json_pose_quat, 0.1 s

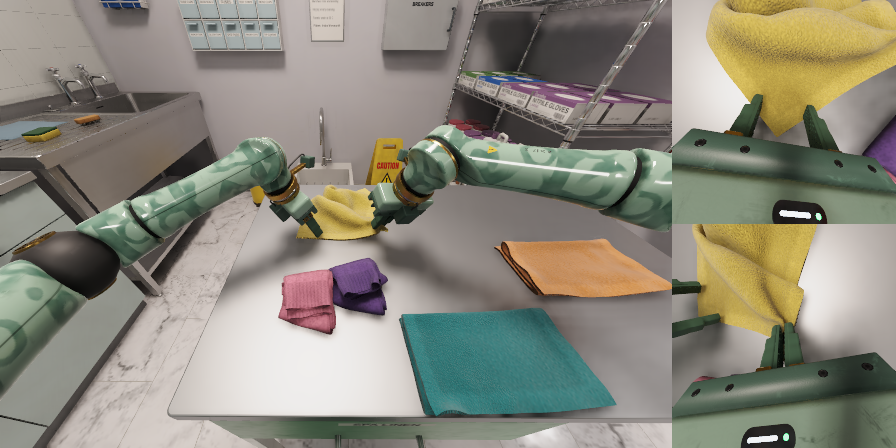R 623 -98 891, 34 29 -90, 29 -94 -19, 5. L 652 65 862, 24 -32 -92, -78 -62 1, 56. Base. Head 0 40. Camera 226 0 1221, 77 0 -64, 0 -100 0
{"right": {"position": [0.623, -0.098, 0.891], "rotation": [0.124, -0.966, -0.127, -0.190], "gripper": 0.005}, "left": {"position": [0.652, 0.065, 0.862], "rotation": [0.094, 0.882, -0.425, 0.181], "gripper": 0.056}, "base": [0.000, 0.000, 0.000], "head": [0.000, 0.697]}

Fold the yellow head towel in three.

{"right": {"rotation": [0.124, -0.965, -0.128, -0.190], "gripper": 0.003}, "left": {"position": [0.653, 0.065, 0.861], "rotation": [0.095, 0.882, -0.424, 0.182], "gripper": 0.055}}
